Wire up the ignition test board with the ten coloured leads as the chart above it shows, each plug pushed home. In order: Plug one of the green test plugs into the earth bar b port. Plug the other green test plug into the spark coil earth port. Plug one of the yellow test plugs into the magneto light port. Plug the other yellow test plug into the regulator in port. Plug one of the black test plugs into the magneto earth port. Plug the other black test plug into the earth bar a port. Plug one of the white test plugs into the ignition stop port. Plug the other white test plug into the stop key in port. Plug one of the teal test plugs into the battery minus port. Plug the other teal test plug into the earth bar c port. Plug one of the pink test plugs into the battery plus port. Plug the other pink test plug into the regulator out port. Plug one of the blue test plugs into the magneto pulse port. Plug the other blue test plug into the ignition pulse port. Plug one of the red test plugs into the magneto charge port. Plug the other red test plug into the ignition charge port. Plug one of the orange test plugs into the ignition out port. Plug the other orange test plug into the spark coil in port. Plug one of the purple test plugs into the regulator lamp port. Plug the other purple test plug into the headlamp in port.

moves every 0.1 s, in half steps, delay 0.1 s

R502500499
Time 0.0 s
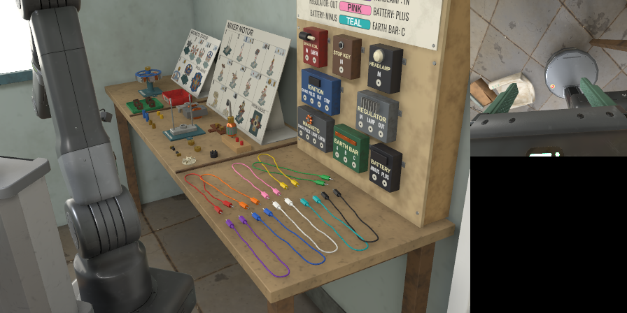C525 R404641528500600500594500466110e421514468

R512486505504500499500
R526462514510500497493
R546436525517500493500
R563414533523500492494
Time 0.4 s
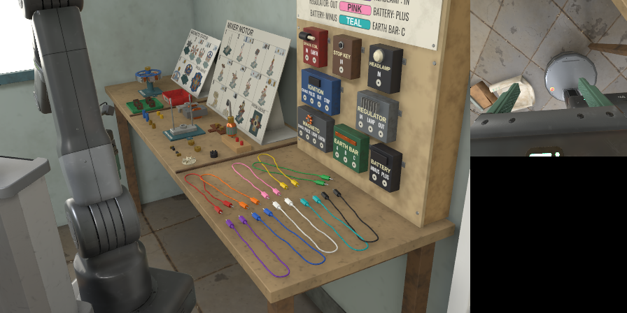C525 R408636530502600505594500467103e424514464

R570404537525500491500
R572402539525500491493
R573400541526500489500
R573400541526500489493
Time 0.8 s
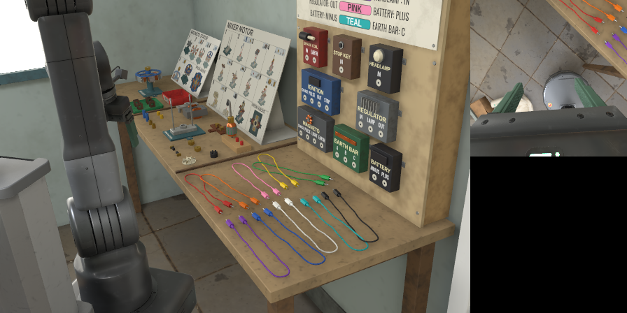C525 R423615539508597523594501467090e433513448

R571400541527500491500
R571400541527500491494
R572400539526500489500
R572400539526500489493
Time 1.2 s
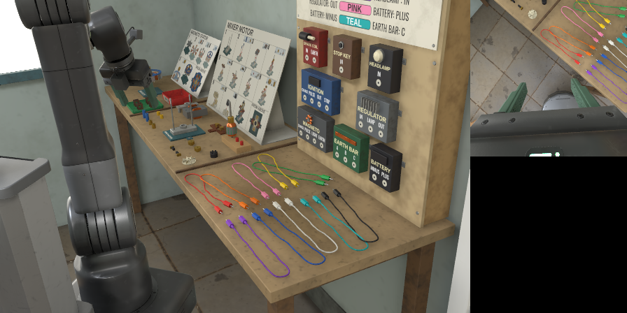C525 R438592547514590542594501467077e435514436

R570398539527502491500
R570398539527502491493
R570398539526500489500
R570398539526500489494
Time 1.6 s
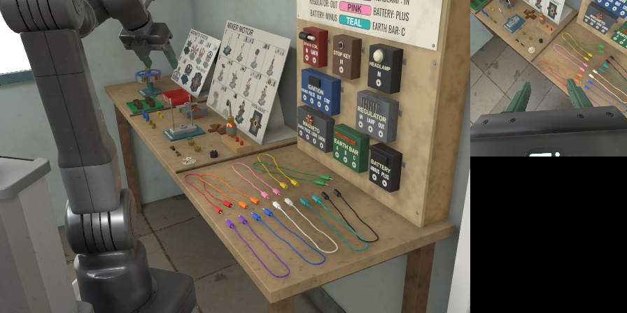C525 R454570556520579558594501467063e433514431

R564406537523500492500
R556420531521500492493
R544436524517500493500
R531454517513502494500
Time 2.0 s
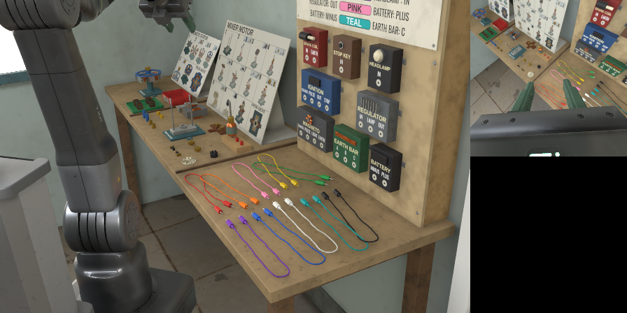C525 R468551563524567570594500467050e430514433

R520472511
R507488504504500499500
hold
hold
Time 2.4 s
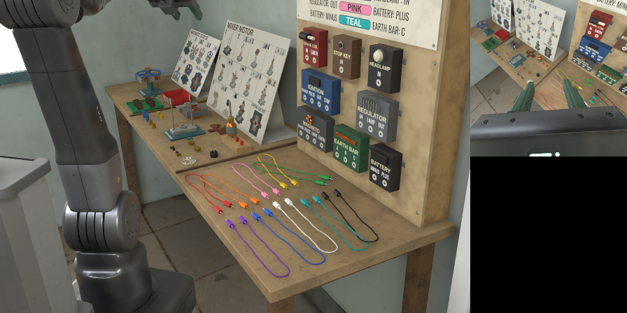C525 R471545565526563573594500467050e430514434

hold
B501502497
B503507489
B507513477
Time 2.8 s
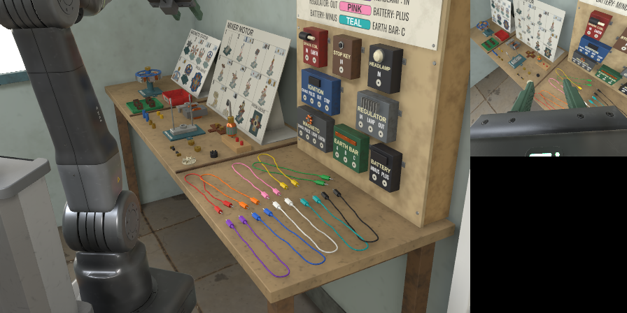C525 R472545565526563573594500466050e429514434

B510520466
B514526456
B516531447
B519535439
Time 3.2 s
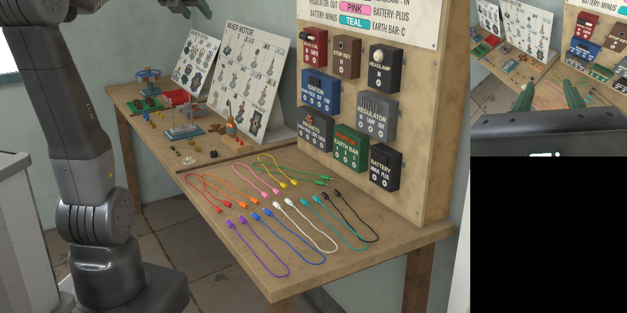C525 R479545567534563570590500456050e423514440

B521538433
B523541428
B525543425
B525544423
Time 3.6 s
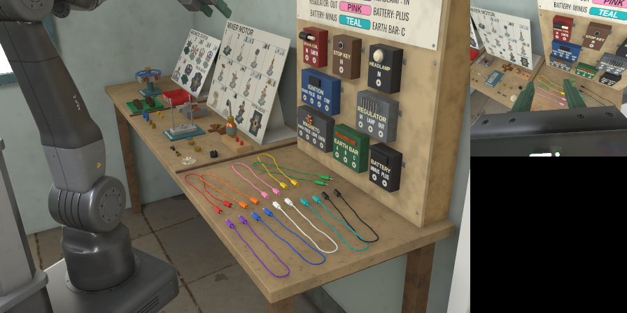C525 R492545568548563561578500438050e412514456

B525544423
B524543424
B523541428
B521538433
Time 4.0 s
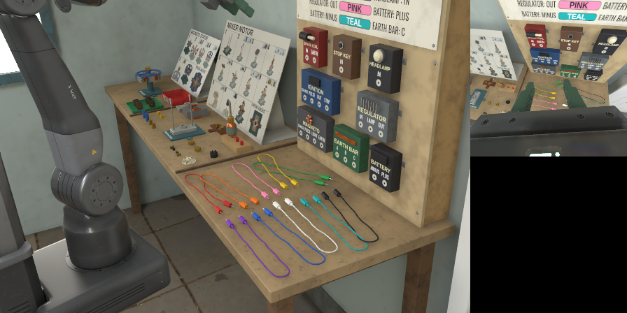C525 R507545567561563548562500421050e403514476

B519535440
B517530447
R501500498 B514525456
B510519467
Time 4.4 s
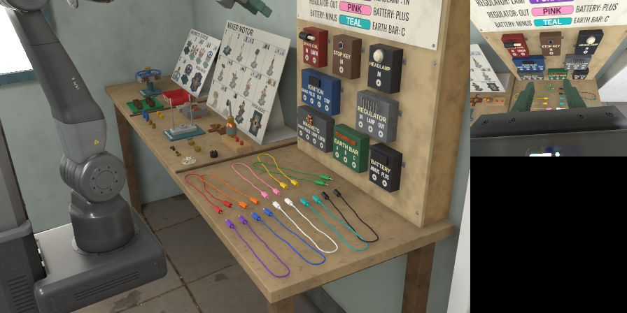C525 R519545564569563537547500412050e400514493

B506513478
B503507489
hold
hold
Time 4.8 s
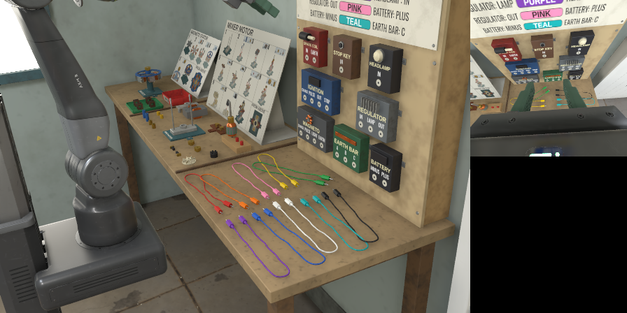C525 R522546562571563532542500409050e399514501

hold
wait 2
R500502500
R500510500e500510500
R500522500e500524500
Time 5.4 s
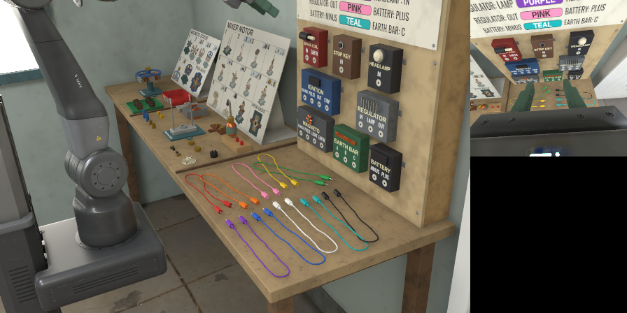C525 R522546562571563533542500409050e399514500

R500532500e500534500
R500538500e500538500
R500548500e500540500
R500550500e500540500
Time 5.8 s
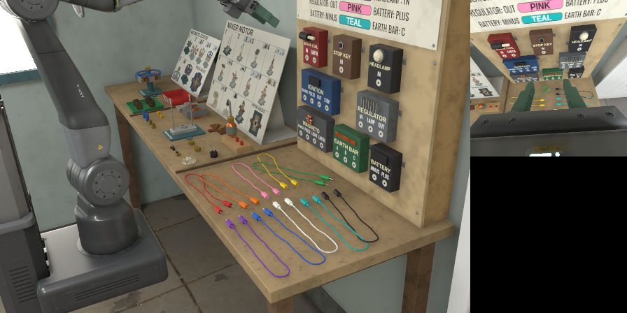C525 R522553562571563533542500409050e399520500

R500544500e500540500
R500540500e500540500
R500540500e500540500
R500538500e500540500
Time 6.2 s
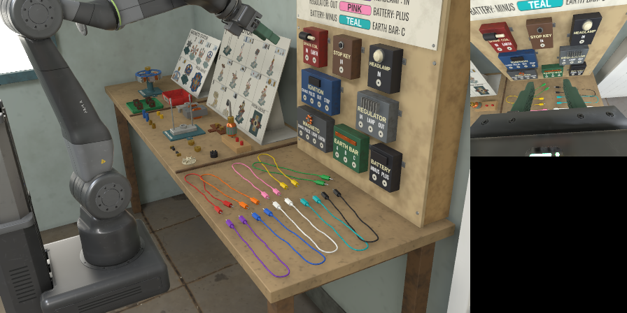C525 R522563562571563533542500409050e399529500

R500538500e500540500
R500538500e500540500
R500540500e500540500
R499538498e500540500
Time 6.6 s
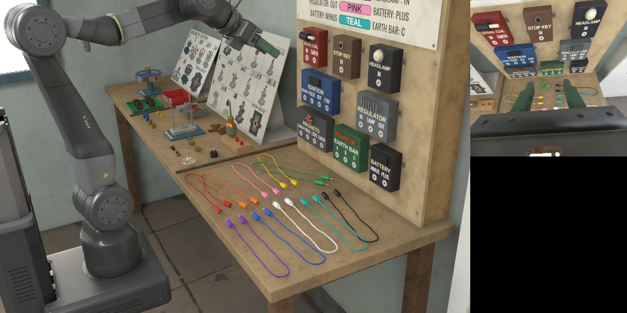C525 R522572562571563533542500409050e399538501

R499538498e500540500
R500540500e500540500
R500540500e500540500
R500538500e500540500
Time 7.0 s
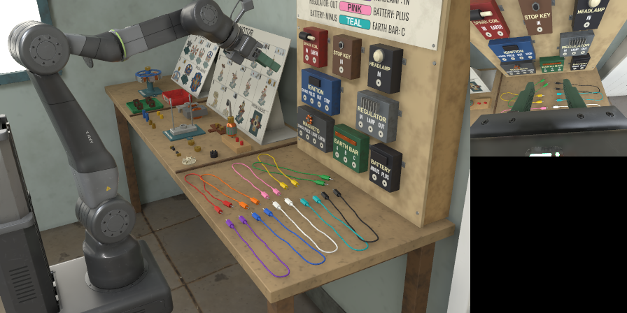C525 R522580562571563533542500409050e399547500

R500538500e500540500
R498540501e500540500
R498540501e500540500
R500538500e500540500
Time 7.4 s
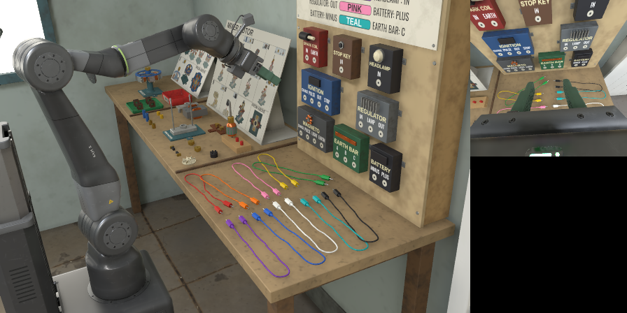C525 R522589562571563533542500409050e399556500

R500534500e500540500
R500528500e500540500
R500516500e500528500
R500506500
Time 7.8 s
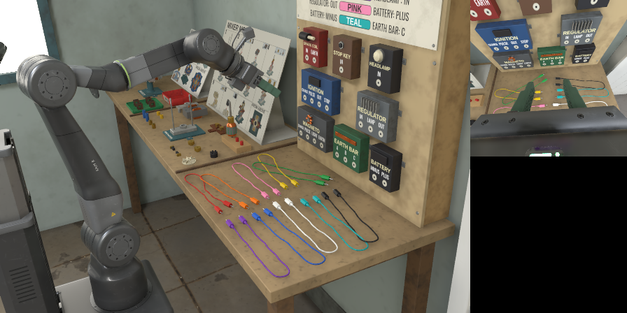C525 R522597562571563533542500409050e399565500

hold
hold
hold
R502504501500502500478
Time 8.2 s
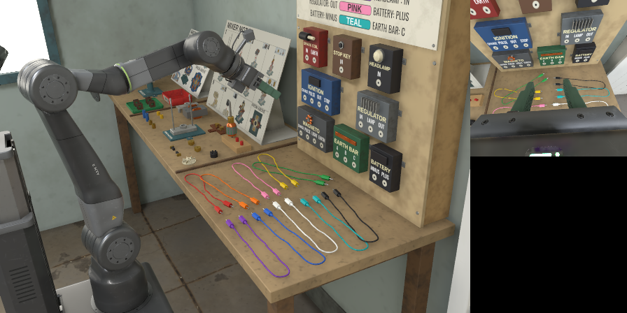C525 R522598562571563533542500409050e399566500

R513524511500510500500
R525550522499520502500
R536578536499530504500
R545596546499536504500
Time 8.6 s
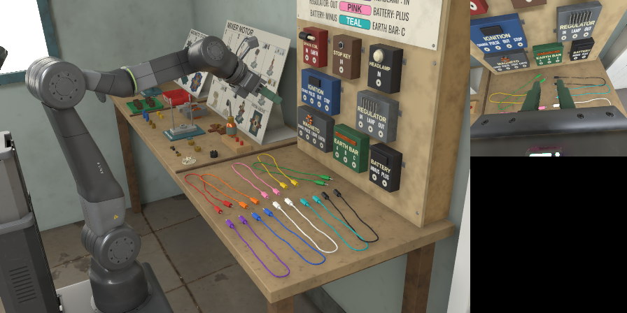C525 R526605565573564524532500405028e403565503

R548604549499540504500
R548604549499542504500
R548604547501542504500
R548604547501540504500
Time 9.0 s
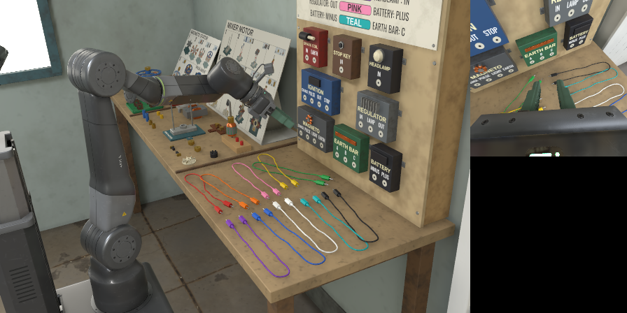C525 R536628576574567501501500400028e421565519

R545602546501540504500
R543602546501540504500
R543604545503542503500
R543604538503540503500
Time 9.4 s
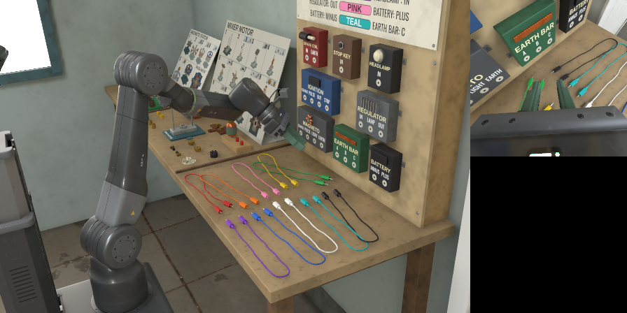C525 R547651586569569479471500404028e440573541

R536594526501536502500
R531580515501530502500
R521560503502524501500
R515542494502516499500
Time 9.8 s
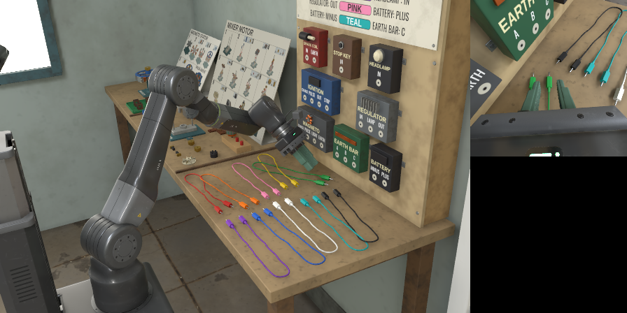C525 R555671592560571462447499415028e456587560

R507520494500508500500
R501506498500502500500
hold
R498498499
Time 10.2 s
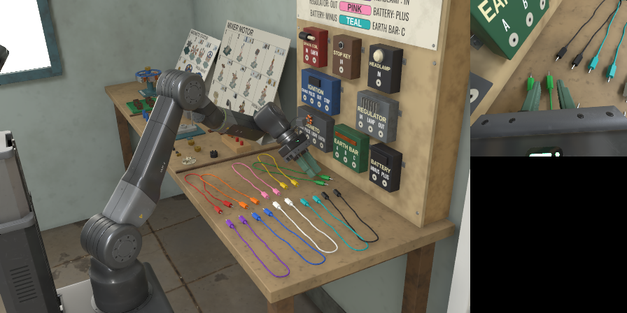C525 R556675591558571459442500418028e461592563

hold
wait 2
R499496496
hold
hold
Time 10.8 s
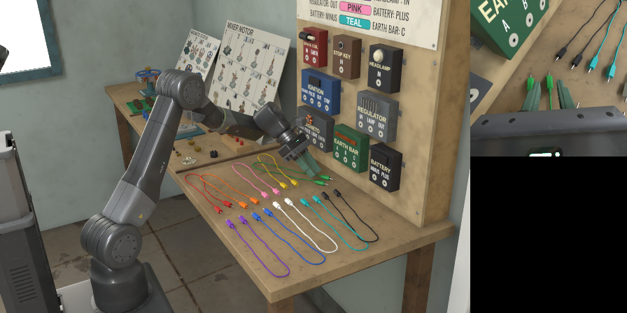C525 R556675591558571459442500418028e460591563

hold
R506514492
R513528486
R513530486
R508522492
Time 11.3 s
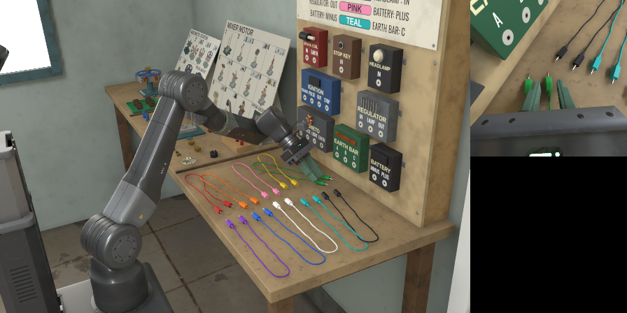C525 R558679589558571459442500418028e462592563

R503512495
hold
hold
R500498500500500500472
hold
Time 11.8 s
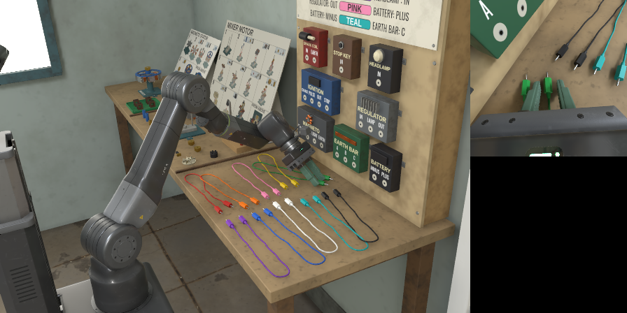C525 R559682589558571459442500418028e464594564

hold
hold
hold
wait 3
R499470496500490500500
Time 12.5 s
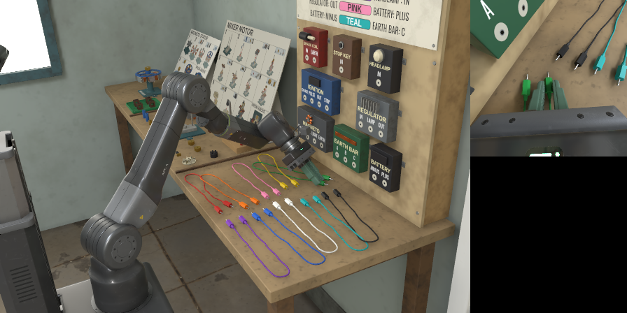C525 R559682589558571459442500418014e464594564

R501444496500478500500
R499438490502464499500
R500450485502452499500
R501466481500446500500
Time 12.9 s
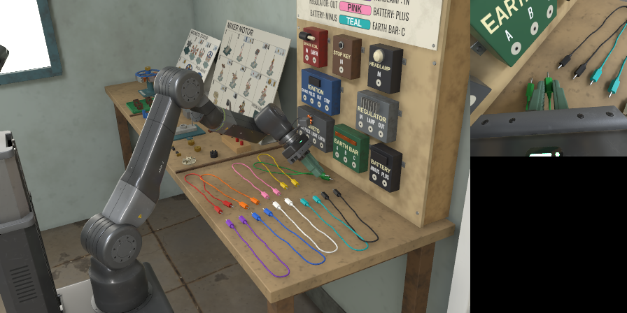C525 R559673588563571469456500410013e459587557

R499482480500446500500
R498488476500448500500
R495484472500448500500
R495476466500450500500
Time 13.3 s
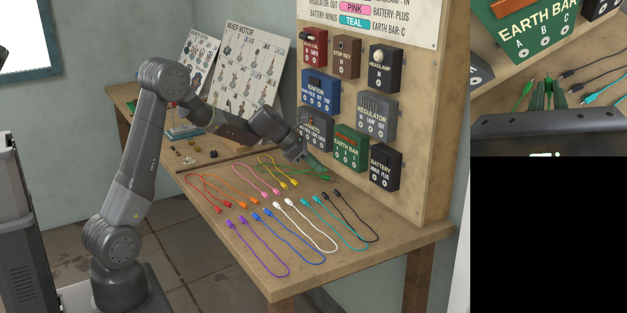C525 R559668584571571496495500400013e453578544

R496468460501456502500
R506468467501462502500
R518474483500470500500
R527484501499476498500
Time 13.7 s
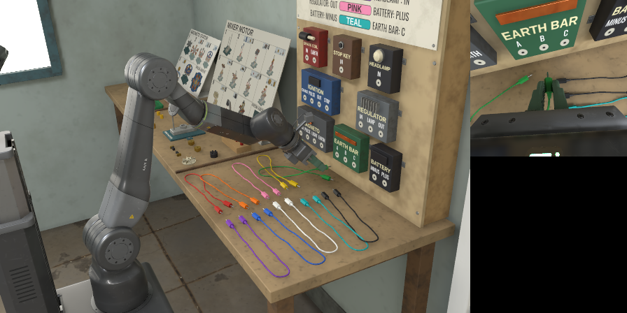C525 R559662576567571521529501404013e447573534

R530490511500482500500
R521496511498490501500
hold
hold
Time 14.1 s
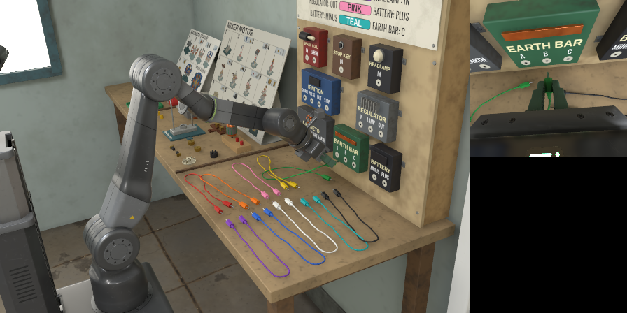C525 R565660578564571529542500409013e451574533

R498498499
hold
hold
hold
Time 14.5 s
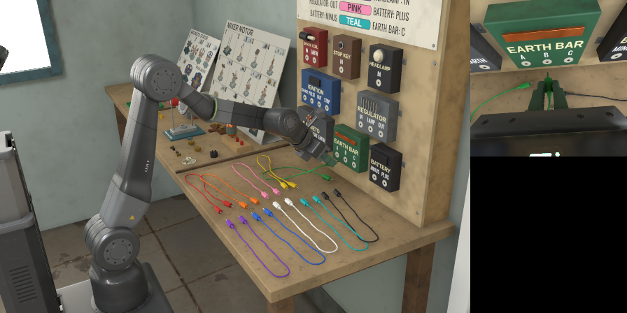C525 R565659578564571529542500409013e451574534

hold
hold
R502498501
R507498502
R509500502
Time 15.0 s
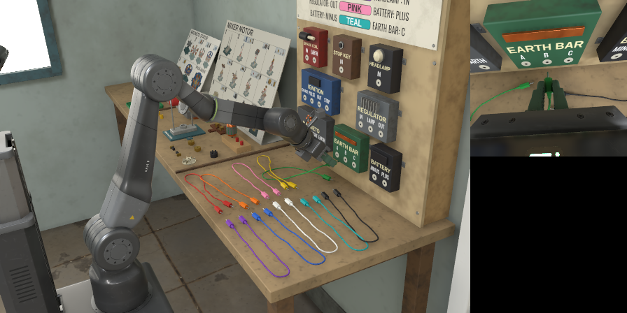C525 R566659578564571529542500409013e451575534

R509500502502502499500
R509498504
R509496504500502500500
R509498504
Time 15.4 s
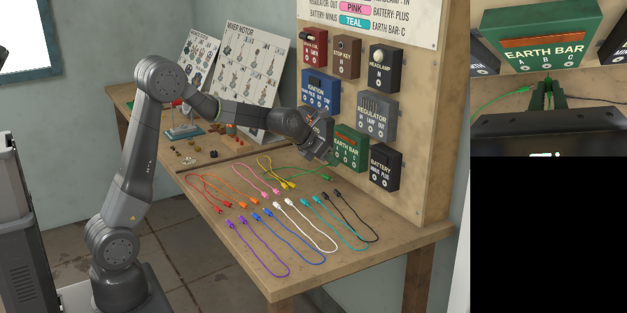C525 R568660579564571529541500409013e453575535

R509498504
R509498504
R507498504
R507498504
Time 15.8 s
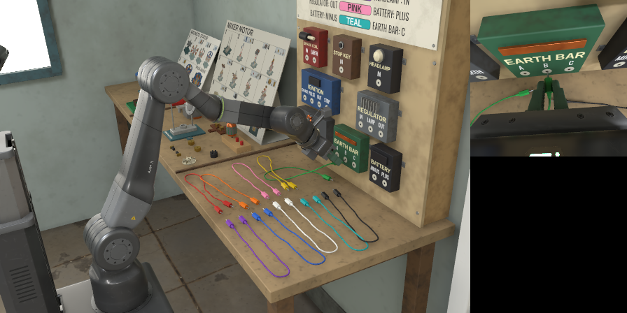C525 R570659580564571529540500408013e455576536

R509500504
R511500503
R511500503
R511500503
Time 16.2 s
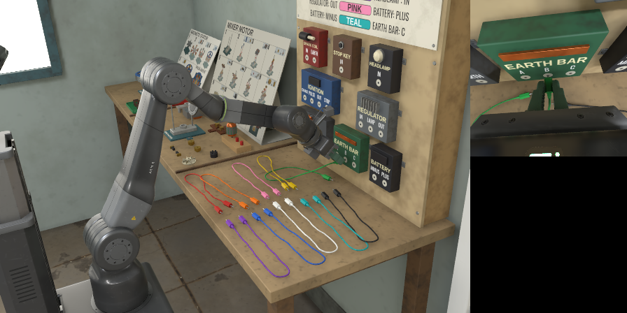C525 R572659581564571529541500409013e456577537

R516500504501500498500
R518502506
R516502506
R520502507
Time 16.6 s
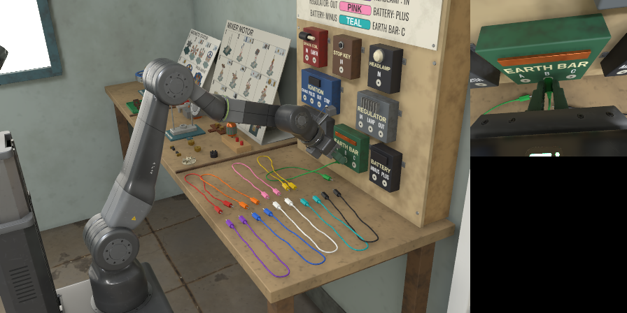C525 R573659581564571529541500409014e457578537

R523502510
R525502510
hold
R525500510502500493500
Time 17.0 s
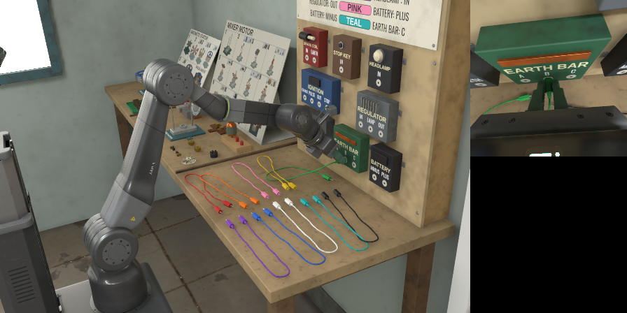C525 R574659581563572529541500409014e458579537

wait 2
R516500506
R506500500501500496500
R499500498
R499500498501500498513
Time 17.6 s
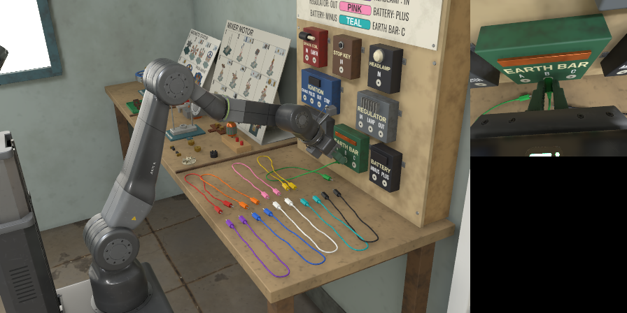C525 R574659581564572529541500409013e458578537

R499500498
hold
hold
hold
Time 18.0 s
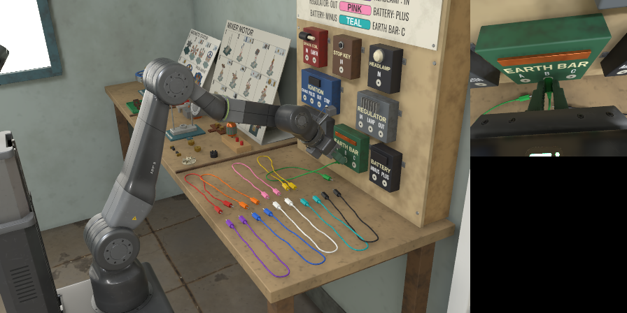C525 R573659581564571529541500409014e457578537

R498498499
R496496499499500498514
R491490496
R481482491
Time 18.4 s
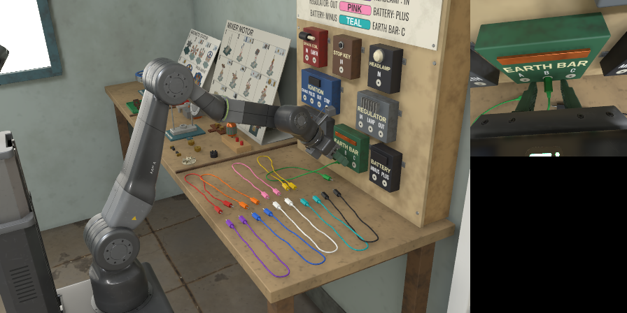C525 R573659581565571529541500409040e457578537

R467468484501500502500
R451456478499498504500
R432452468496498509500
R416454462492500517500
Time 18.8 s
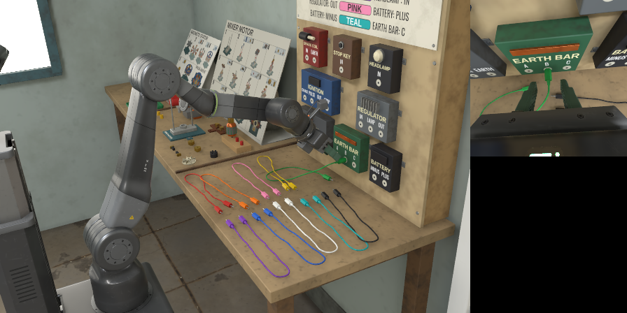C525 R565652577563572529542500409040e450574533

R425484491492514517500
R449528532496532509500
R478560564500542500500
R498566577502544491500
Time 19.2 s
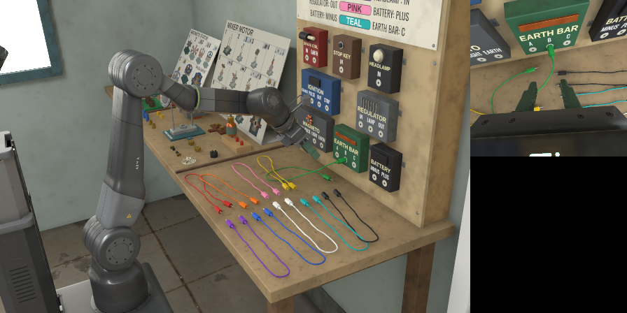C525 R551653579560579516527500404040e440570530

R507568581503544487500
R512568577503544487500
R526560557501538487500
R544550532500530492500
